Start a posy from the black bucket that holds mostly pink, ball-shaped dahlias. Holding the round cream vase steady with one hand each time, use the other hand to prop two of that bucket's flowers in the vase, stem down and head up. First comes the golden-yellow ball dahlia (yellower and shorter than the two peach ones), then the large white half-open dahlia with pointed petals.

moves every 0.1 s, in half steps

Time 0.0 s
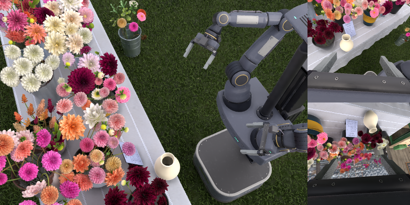C559 R544777479449558437573491433110e651751520 L589781381428563529533494594110e705755387

hold
R500494500 L500494500
R500480500e500482500 L500480500e500482500
R498464500e500464500 L498464500e500464500
R498456500e500456500 L498456500e500456500
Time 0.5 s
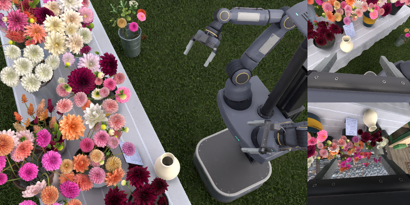C559 R544772479449558437573491433110e651747520 L589775381428563529533494594110e705751387

R500456500e500458500 L500456500e500458500
R500462500e500458500 L500462500e500458500
R498476500e500466500 L500474500e502468500
R498492500
hold
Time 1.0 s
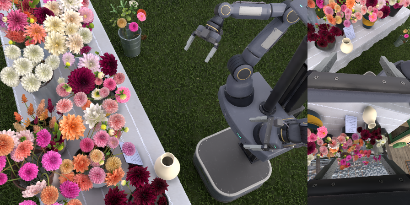C559 R544765479449558437573491433110e651737520 L589768381428563529533494594110e705742387

L498500500
hold
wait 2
L498500500
L492502499498502498500
L484504500496504499500e482484500
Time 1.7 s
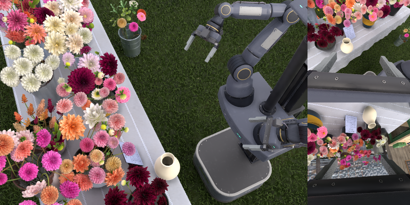C559 R544765479449558437573491433110e651738520 L588768381429564529534495594110e704742386

L478506501496506499500e476478501
L472510503494508497500e469474498
L466514502494510497500e461470495
L460516501494510497500e453466494
L454520502492512497500e444464491
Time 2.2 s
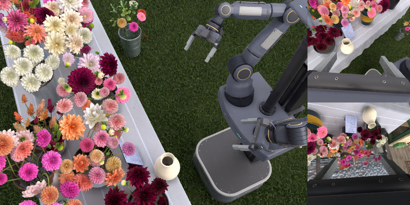C559 R544765479449558437573491433110e651738520 L580771382432567531541499591110e695734386

L450526500492514497500e438464487
L446534501494516497500e429466482
L444540501496518497500e424468475
L441544499496518499500e420474470
L439552499498518498500e413480464
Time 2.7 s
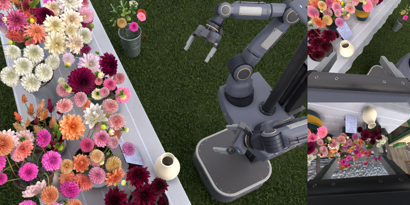C559 R543765479449558437573491433110e651738520 L564783382441571538556503583110e675725380

L439556497500518500500e410486459
L439562497502520502500
L441568499504518503500
L443574499507516505500e410518438
L447574498509516507500e415530432
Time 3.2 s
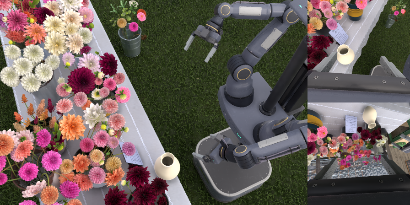C559 R543765479449558437573491433110e651738520 L548800382447569549569501572110e649725366

L451574496511514509500e423540429
L453576498513510508500e427548426
L457574497513508510500e434558425
L462572499514506512500e445566428
L466572498514502514500e453576429
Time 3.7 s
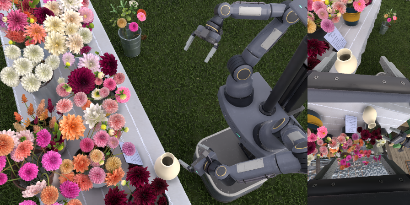C559 R543765479449558437573491433110e651738520 L535823381446555564576499565110e629740346

L469566496514498514500e463580432
L473562495514496514500
L475558495514496512500
L477554495512494513500
L481550494512492513500
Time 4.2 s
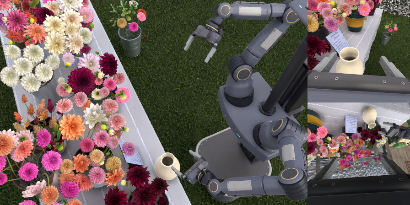C559 R543765479449558437573491433110e651738520 L527840380437539567573500568110e621762329

L483546492511490511500
L485538492509490509500
L487536492507490509500
L491530493507490509500
L493524495507492507500
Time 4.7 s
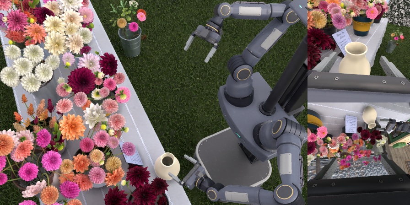C559 R543765479449558437573491433110e651738520 L523849378429529565568500574110e622783321

L495520495505492505500
L496514497502494504500
L498510498502496502500
L498506498
hold
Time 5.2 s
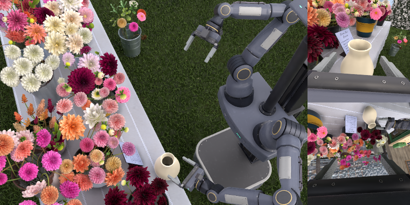C559 R543765479449558437573491433110e651738520 L522853376425525562564500577110e624791319

hold
hold
hold
L502498502
L504496503
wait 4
R500500502
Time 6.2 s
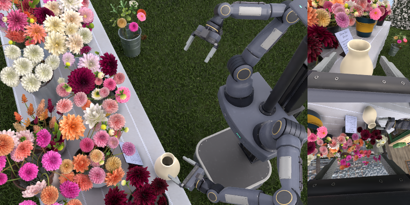C559 R543765479449558437573491433110e651738520 L522853376426525562564500577110e624791319

R494500503500500498500
R486500504
R480500502498502496500e475492513
R474502503498502496500e468490518
R466504504500502496500e460484515
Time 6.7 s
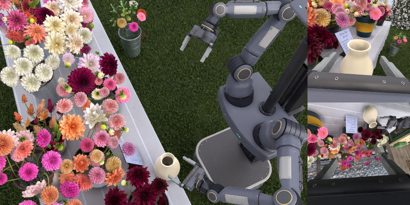C559 R538765479450559437573488432110e646735522 L522853376426525562564500577110e624791319

R458504503499502494500e451480514
R452508500499502492500e443480513
R445512499499502492500e435478510
R441518497501504492500e430478507
R437522492503504492500e424478503
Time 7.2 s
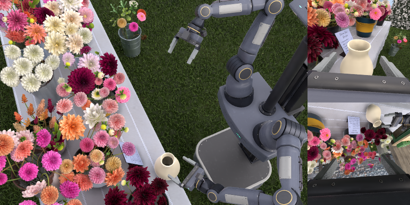C559 R522769478454563438570483431110e629730525 L522853377426525562564500577110e624791319

R430526488505504491500e415480498
R427532483507504491500e412480491
R425536479507504493500e409482483
R424542473509504495500e408486473
R423548467513504494500e405490463
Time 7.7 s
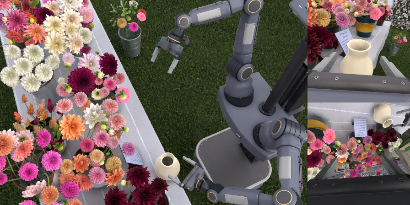C559 R501780472457571445566483427110e604724522 L522853377426525562564500577110e624791319

R423552461516504496500
R424554453518502498500
R427556448520502500500e411502430
R433556444522500501500e418506419
R436556437525498505500e425512410
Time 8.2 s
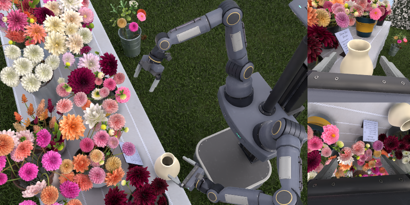C559 R480795458459582460565496424110e579724505 L522853376426525562564500577110e624791319

R442554435523498507500e434518407
R445552428524496511500e443522400
R450550423526494513500
R458546419526492515500
R465540416524492517500
